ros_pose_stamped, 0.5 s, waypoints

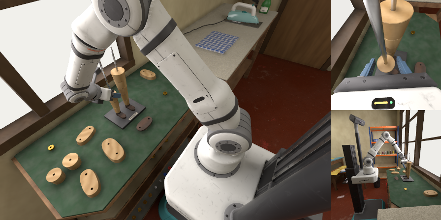R 591 17 929, 21 -68 -71, -95 -30 0, 62. Base. Camera 48 319 1443, 40 -53 -75, -81 -58 -2
pose: {position: {x: 0.5911, y: 0.0172, z: 0.9292}, orientation: {x: 0.745, y: -0.546, z: 0.309, w: 0.227}}
gripper: {position: 0.0615}
base: {forward: 0.0000, left: 0.0000, turn_left: 0.000}

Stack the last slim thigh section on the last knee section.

pose: {position: {x: 0.5718, y: 0.0987, z: 0.9444}, orientation: {x: 0.748, y: -0.542, z: 0.311, w: 0.224}}
gripper: {position: 0.0685}
